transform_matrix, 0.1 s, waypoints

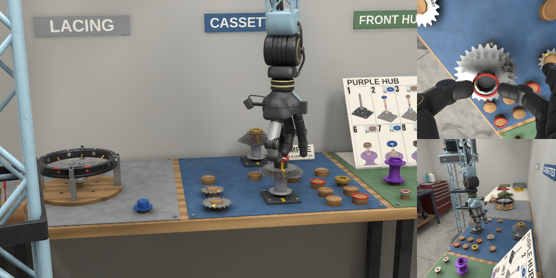R 569 270 113, 0 0 -100, 73 68 0, 34, tips 0 -31 158, 30 95 176, 0 26 160, -30 95 176. Base. Camera -48 -920 489, 32 92 -24, 94 -33 -2
matrix: -0.682 0.732 -0.002 0.569 0.732 0.682 0.001 0.270 0.002 -0.001 -1.000 0.113; gripper: 0.034; thumb: 0.000 -0.031 0.158; index: 0.030 0.095 0.176; middle: 0.000 0.026 0.160; ring: -0.030 0.095 0.176
base: 0.000 0.000 0.000

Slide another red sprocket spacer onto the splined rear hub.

matrix: -0.682 0.731 0.002 0.569 0.731 0.682 -0.002 0.271 -0.003 0.000 -1.000 0.111; gripper: 0.019; thumb: 0.000 -0.024 0.155; index: 0.030 0.095 0.177; middle: 0.000 0.016 0.156
base: 0.000 0.000 -0.001
